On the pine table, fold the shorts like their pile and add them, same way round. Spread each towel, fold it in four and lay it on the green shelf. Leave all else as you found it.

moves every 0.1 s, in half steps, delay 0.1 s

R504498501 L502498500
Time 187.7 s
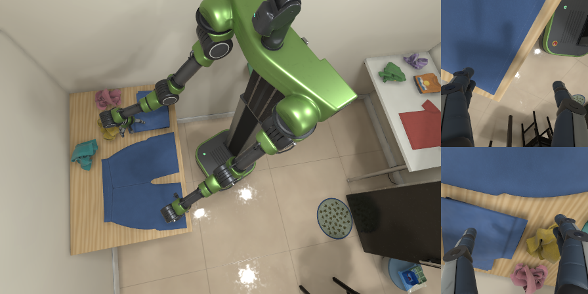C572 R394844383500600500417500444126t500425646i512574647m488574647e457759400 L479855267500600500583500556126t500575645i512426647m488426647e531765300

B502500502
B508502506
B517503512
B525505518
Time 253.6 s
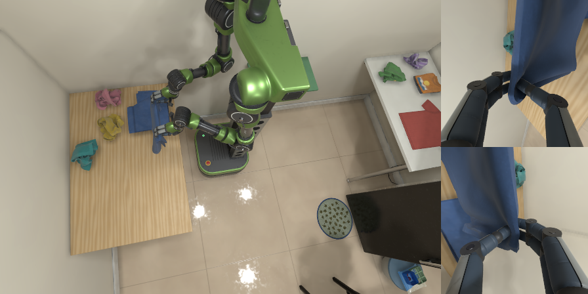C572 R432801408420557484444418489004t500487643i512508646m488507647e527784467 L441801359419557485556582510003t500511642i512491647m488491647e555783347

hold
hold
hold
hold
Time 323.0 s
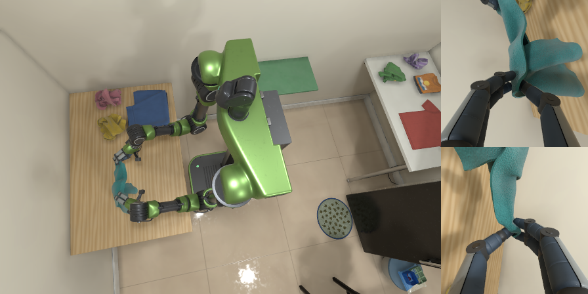C572 R391809322430550449459414470000t500492645i512506647m488504646e492806379 L400808277424550542544587476000t500508647i512494648m488491649e509805274

hold
hold
hold
hold
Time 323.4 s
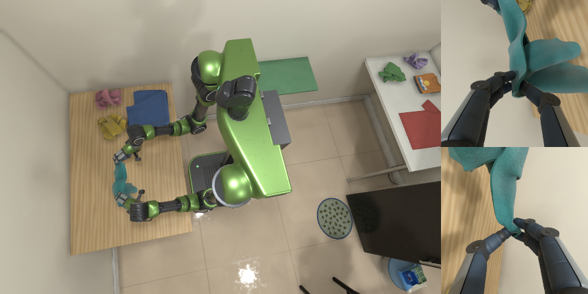C572 R391809322430550449459414471000t500492645i512506647m488504646e492806379 L400808277424550542544587476000t500508647i512494648m488491649e509805274

R500514500 L500516500503500504500
R495530497 L496534501504500509500
R491546496498500502500 L492552500507498513500
R489552496 L488562500507498517500
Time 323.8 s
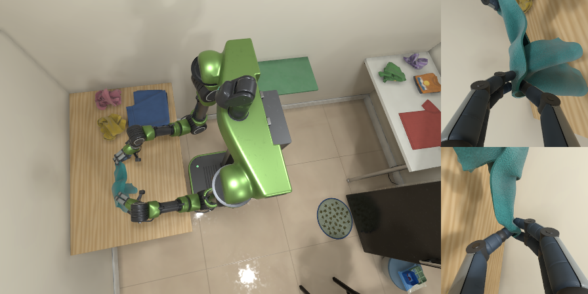C572 R390812322430550449459414471000t500492645i512506647m488504646e492806379 L400811277423548542542588477000t500507647i512494648m488491649e511806274

R487558496 L488566500510498519500
R487560496498502502500 L486570501510498519500
R487562496 L486572501510498519500
R487564494498502502500 L485574499510498519500
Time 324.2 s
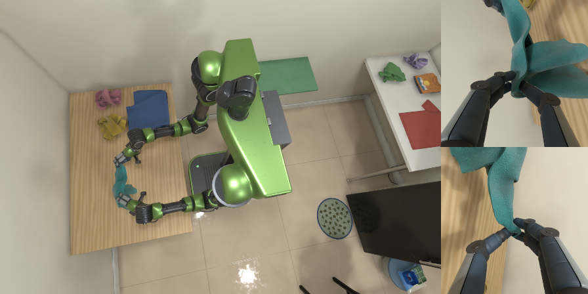C572 R388821321429549449460413472000t500492645i512506647m488504646e494806380 L397821277418538544533593482000t500507646i512494648m488491649e517807275

R487562494 L487572498510498519500
R487560494498500502500 L487570498510498519500
R487556496 L488564500507498517500
R489550498498500502500 L490558500507498515500
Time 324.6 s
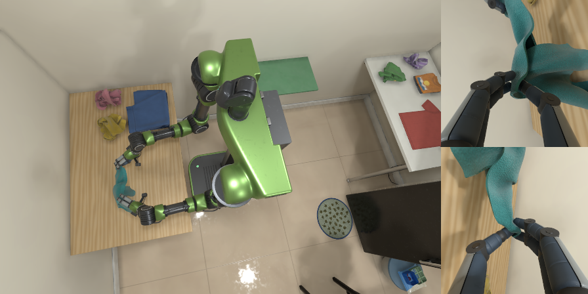C572 R385831320429548449461412473000t500492645i512506647m488504646e495806380 L394833277415527545524596487000t500507646i512494648m488491649e521807276

R494534499 L494540501
hold
hold
hold
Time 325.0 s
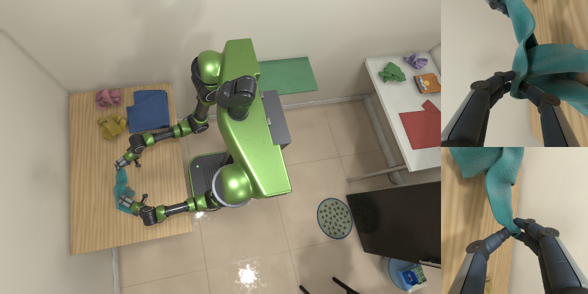C572 R384837320428547449462412473000t500492645i512506647m488504646e495806380 L393839277413521545519598490000t500507646i512494648m488491649e521807276

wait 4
L500496502
hold
hold
hold
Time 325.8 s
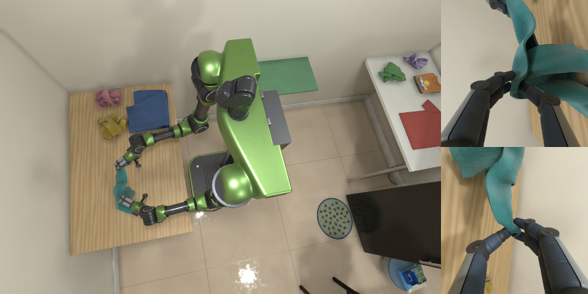C572 R384837320428547449461412473000t500492645i512506647m488504646e495806380 L393839277413521545519598490000t500507646i512494648m488491649e521807276

Lm500508497
Lt500497498i500502498m500505497
Lt500503499i500496499m500499498
Lt500507499i500493499m500495498
Lt500508499i500493499
Lt500507500m500495499
Lt500503500m500498500
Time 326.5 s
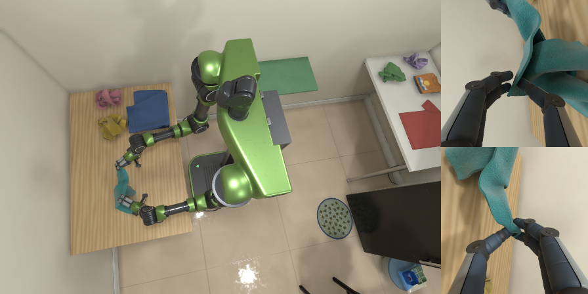C572 R384837320428547449461412473000t500492645i512506647m488504646e495806380 L393839277413521545519598490008t500513645i512488647m488488647e521807276

hold
Lt500499500
hold
hold
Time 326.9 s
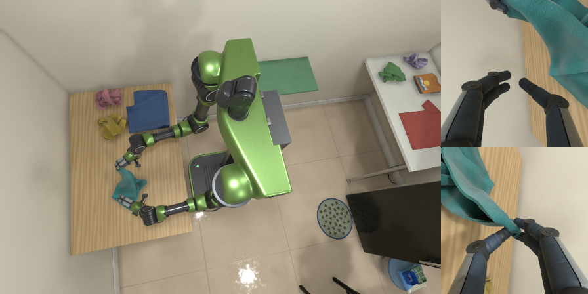C572 R384837320428547449461412473000t500492645i512506647m488504646e495806380 L393839277413521545519598490013t500516645i512486646m488485647e521807276

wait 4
R502494500 L502496502
R502482500e498484498 L502484502e498484498
R502466500e498466498 L502466502e498466498
R502446502e498450498 L502446500e498450498
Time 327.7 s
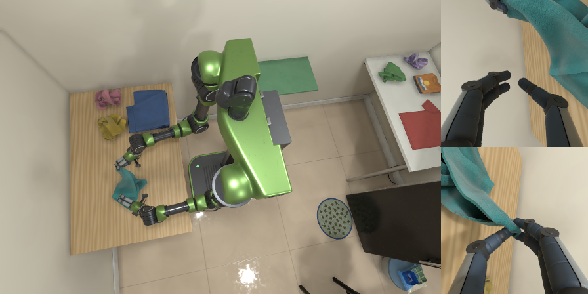C572 R384836320428547449461412473000t500492645i512506647m488504646e495806380 L393839277413521545519598490013t500515645i512486646m488486647e521807276

R502432502e498444498 L502432500e498444498
R502430502e498444498 L502430500e498444498
R502436502e498444498 L502438502e498444498
R500444500e498444498 L502444502e498444498
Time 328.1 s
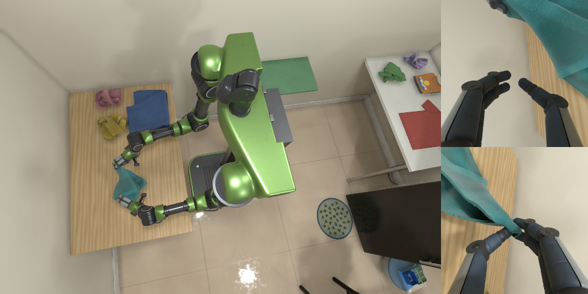C572 R384827320428547449461412473000t500492645i512506647m488504646e495798380 L393829277413521545519598490013t500515645i512486646m488486647e521799276

R500444500e498444498 L502444502e498444498
R502446500e500444500 L502444502e498444498
R502454502e500444500 L502454502e498444498
R502470502e502458500 L502470502e498458498
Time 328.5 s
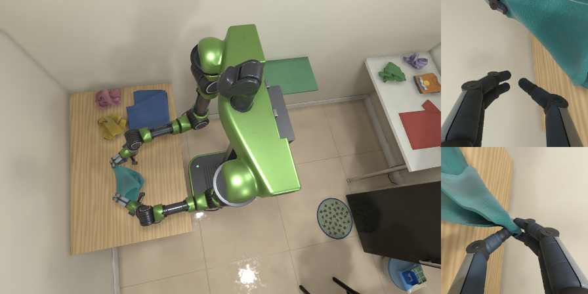C572 R384818320428547449461412473000t500492645i512506647m488504646e495789380 L393820277413521545519598490013t500515645i512486646m488486647e521790276

hold
hold
hold
hold
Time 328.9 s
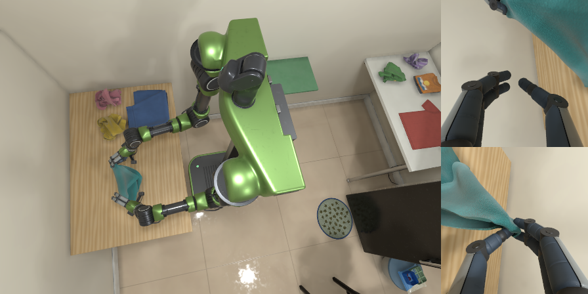C572 R384814320428547449462412473000t500492645i512506647m488504646e495784380 L393817277413521545519598490013t500515645i512486646m488486647e521784276

hold
hold
hold
hold
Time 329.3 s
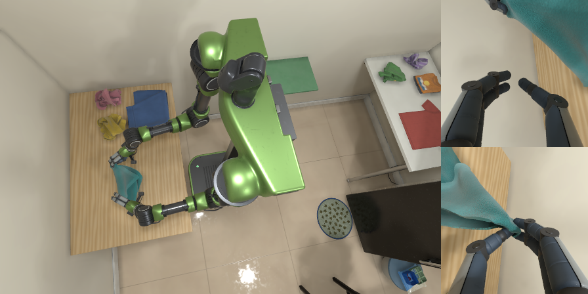C572 R384814320428547449461412473000t500492645i512506647m488504646e495784380 L393817277413521545519598490013t500515645i512486646m488486647e521784276

hold
hold
hold
hold
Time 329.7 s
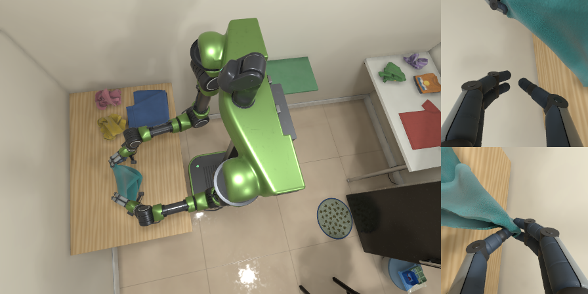C572 R384814320428547449462412473000t500492645i512506647m488504646e495784380 L393817277413521545519598490013t500515645i512486646m488486647e521784276

R506476497500500502500 L512498498500502500500t500508500i500492500m500492500
R507454495499498504500 L520498496500504500500t500516500i500484500m500484500
R508432490 L529500494500506502500t500517500i500483500m500483500
R510422490497496505500 L536500495500506502500t500512500
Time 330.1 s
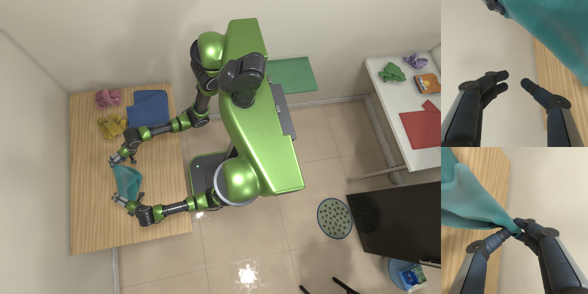C572 R384812319428547448462411473000t500492645i512506647m488504646e495784380 L394817277414521546519598490026t500522645i512479646m488479647e522784276

R510414488497496505500 L540500494500506502500
R510410488497494505500 L542500494500506500500
R510406486497494505500 L542500494500508500500
R510406486497494505500 L541500492500508500500
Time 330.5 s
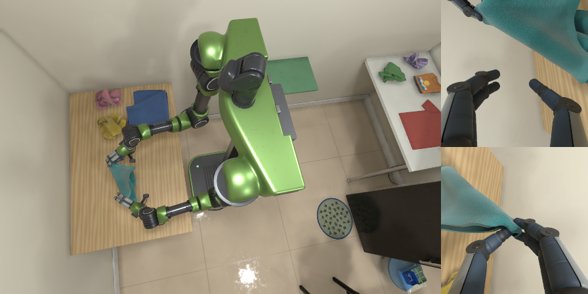C572 R386801318428544447464410474000t500492645i512506647m488504646e494784379 L399817276415521548518598489049t500534645i512468646m488468647e526785277

R512406488497494507500 L542502494500508500500
R512408488495496507500 L541502492500506500500
R512410488495496507500 L542500494502506500500
R510414488497496505500 L542500494502506500500
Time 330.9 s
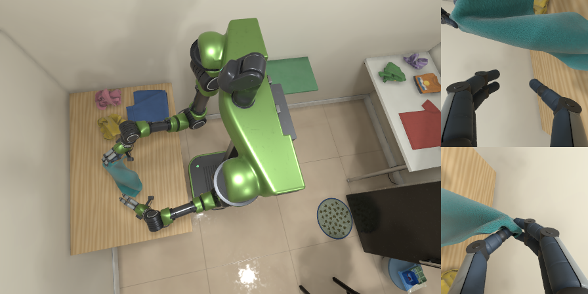C572 R387784315429541443468409474000t500492645i512506647m488504646e491783378 L406817274417521552518598489049t500534645i512467646m488467647e530785278

R510418488497494505500 L538500495500506500500
R508426490 L532500496500506500500
R507450493 L522500498
R504472497
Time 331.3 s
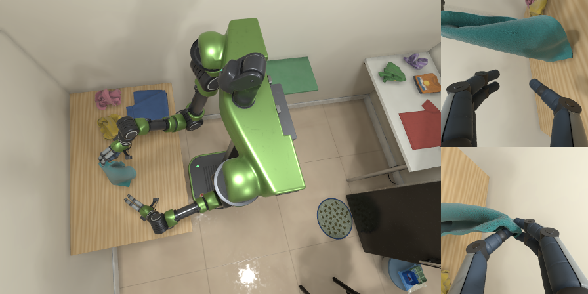C572 R388772313429538441471408475000t500492645i512506647m488504646e486782375 L411818274419521554517598489049t500534645i512467646m488467647e533784280

L506498499
hold
hold
L502498502
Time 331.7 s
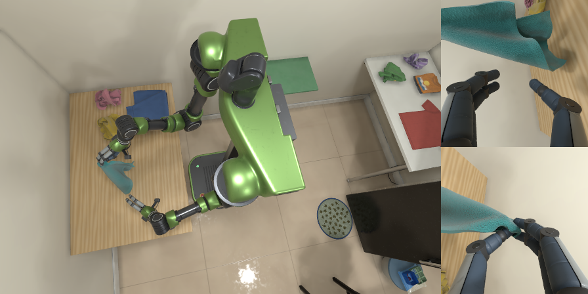C572 R389768312429538440471407475000t500492645i512506647m488504646e485781374 L413818273419521556517598489049t500534645i512467646m488467647e534784280

R502498502
hold
hold
hold
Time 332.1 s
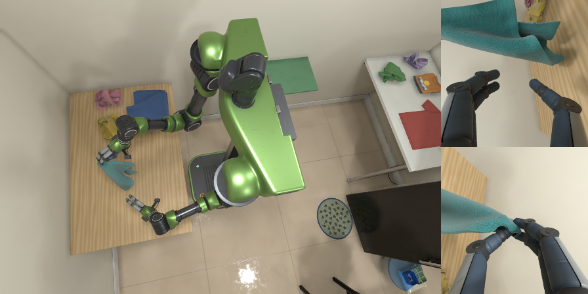C572 R388768312429538440471407475000t500492645i512506647m488504646e485781374 L413818273419521556517598489049t500534645i512467646m488467647e534784280

hold
hold
hold
hold
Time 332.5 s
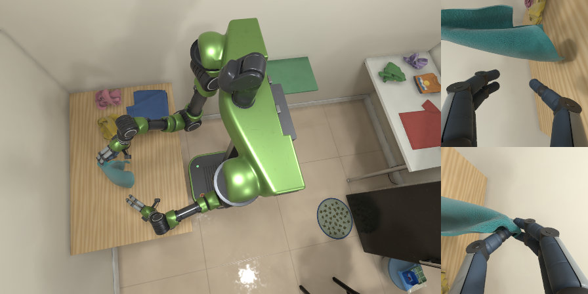C572 R388768312429538440471407475000t500492645i512506647m488504646e485781374 L413818273419521556517598489049t500534645i512467646m488467647e534784280

hold
hold
hold
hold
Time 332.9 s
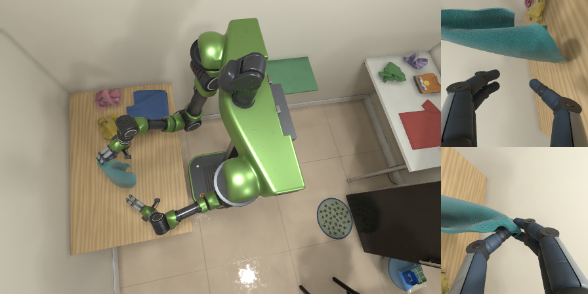C572 R388768312429538440471407475000t500492645i512506647m488504646e485781374 L413818273419521556517598489049t500534645i512467646m488467647e534784280

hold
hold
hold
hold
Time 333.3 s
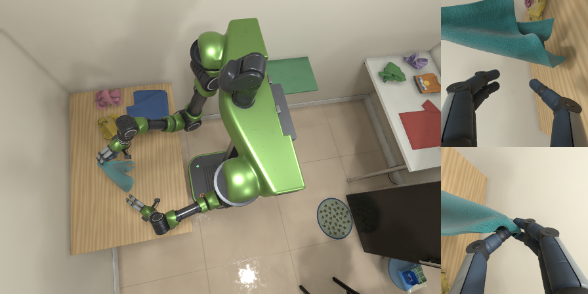C572 R388768312429538440471407475000t500492645i512506647m488504646e485781374 L413818273419521556517598489049t500534645i512467646m488467647e534784280

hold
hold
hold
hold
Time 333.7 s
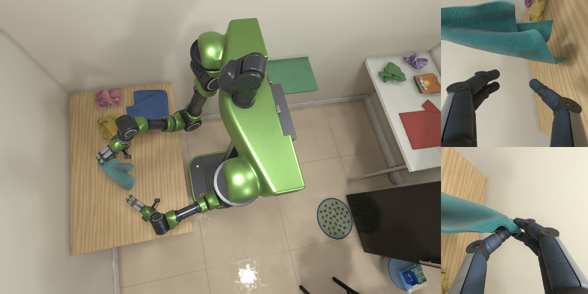C572 R388768312429538440471407475000t500492645i512506647m488504646e485781374 L413818273419521556517598489049t500534645i512467646m488467647e534784280

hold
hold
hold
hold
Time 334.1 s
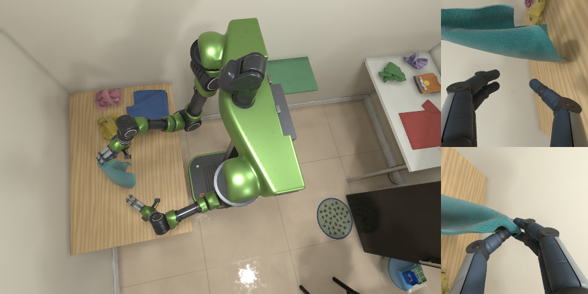C572 R388768312429538440471407475000t500492645i512506647m488504646e485781374 L413818273419521556517598489049t500534645i512467646m488467647e534784280

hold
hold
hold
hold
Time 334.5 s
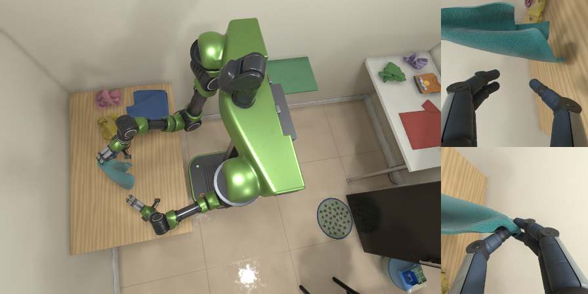C572 R388768312429538440471407475000t500492645i512506647m488504646e485781374 L413818273419521556517598489049t500534645i512467646m488467647e534784280

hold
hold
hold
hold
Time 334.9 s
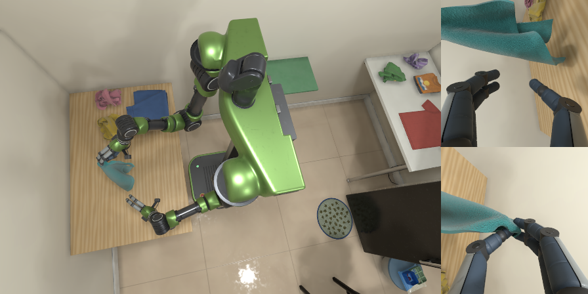C572 R388768312429538440471407475000t500492645i512506647m488504646e485781374 L413818273419521556517598489049t500534645i512467646m488467647e534784280

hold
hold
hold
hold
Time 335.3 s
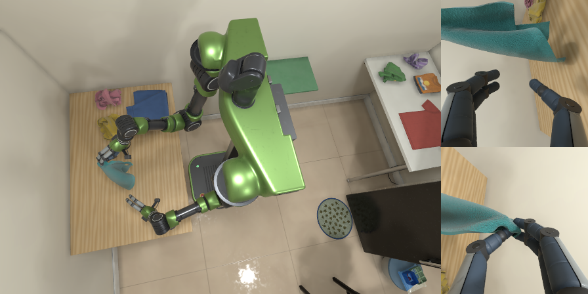C572 R388768312429538440471407475000t500492645i512506647m488504646e485781374 L413818273419521556517598489049t500534645i512467646m488467647e534784280

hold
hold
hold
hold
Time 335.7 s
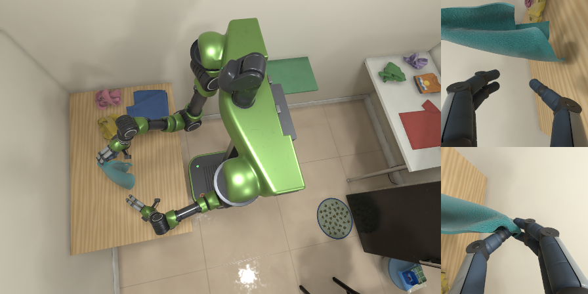C572 R388768312429538440471407475000t500492645i512506647m488504646e485781374 L413818273419521556517598489049t500534645i512467646m488467647e534784280

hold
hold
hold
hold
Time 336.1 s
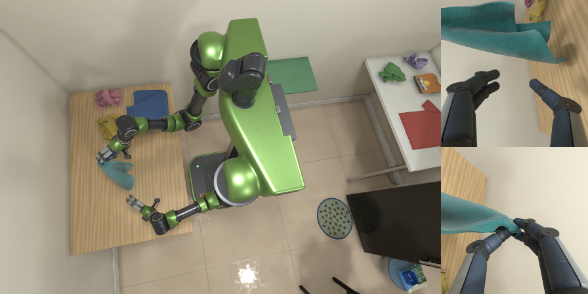C572 R388768312429538440471407475000t500492645i512506647m488504646e485781374 L413818273419521556517598489049t500534645i512467646m488467647e534784280

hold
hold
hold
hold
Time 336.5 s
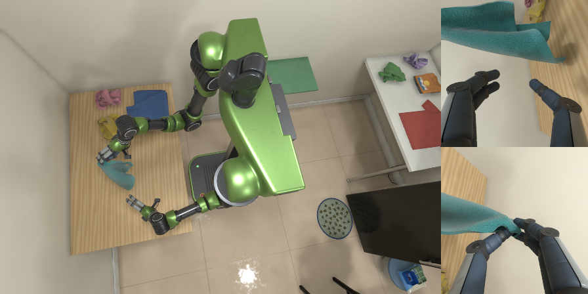C572 R388768312429538440471407475000t500492645i512506647m488504646e485781374 L413818273419521556517598489049t500534645i512467646m488467647e534784280

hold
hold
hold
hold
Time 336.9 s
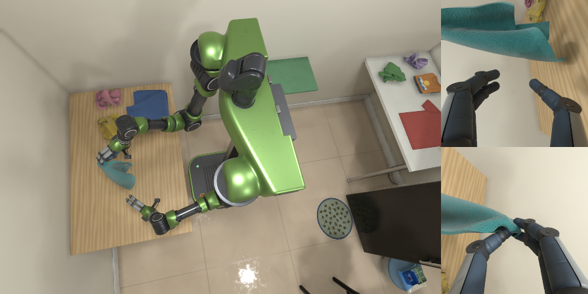C572 R388768312429538440471407475000t500492645i512506647m488504646e485781374 L413818273419521556517598489049t500534645i512467646m488467647e534784280

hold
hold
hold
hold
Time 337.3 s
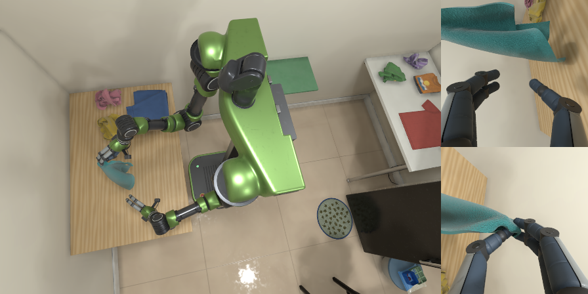C572 R388768312429538440471407475000t500492645i512506647m488504646e485781374 L413818273419521556517598489049t500534645i512467646m488467647e534784280

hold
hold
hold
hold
